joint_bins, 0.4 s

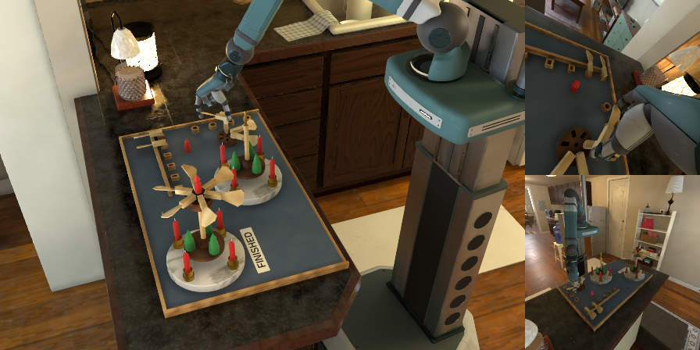R joints 45 58 94 -1 1, 490 -407 995, -9 10 -99, 69 -71 -14, 53, tips 15 0 125, 16 92 126, 7 45 63. Torso joints 882. Base. Camera 955 994 2008, -31 -70 -65, -91 41 -1

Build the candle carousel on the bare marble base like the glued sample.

132 131 129 125 111 101 128 128 128 128 128 128 128 128 128 128 128 128 128
